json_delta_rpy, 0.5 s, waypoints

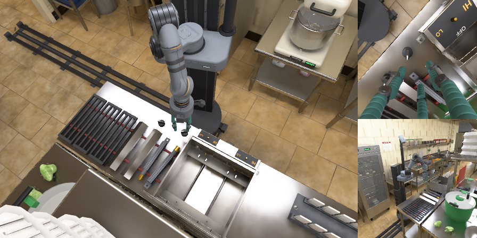R 463 53 1031, 12 -4 -99, 34 94 0, 51. Base. Camera 904 242 2072, -41 -18 -89, -26 96 -8

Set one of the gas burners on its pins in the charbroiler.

{"arm": {"position": {"x": 90.1, "y": -86.9, "z": -22.8}, "rotation": {"roll": 2.6, "pitch": 4.3, "yaw": -39.0}}}
